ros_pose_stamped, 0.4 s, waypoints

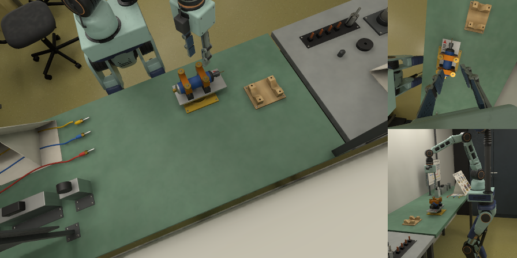R 392 277 253, 0 0 -100, 89 45 0, 50. Base. Camera 829 154 789, -37 4 -93, 36 93 -11
pose: {position: {x: 0.3918, y: 0.2768, z: 0.2527}, orientation: {x: 0.526, y: 0.851, z: 0.000, w: 0.001}}
gripper: {position: 0.0500}
base: {forward: 0.0000, left: 0.0000, turn_left: 0.000}

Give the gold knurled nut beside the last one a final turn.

pose: {position: {x: 0.3876, y: 0.2745, z: 0.2626}, orientation: {x: 0.526, y: 0.851, z: -0.003, w: 0.000}}
base: {forward: 0.0000, left: 0.0001, turn_left: 0.000}
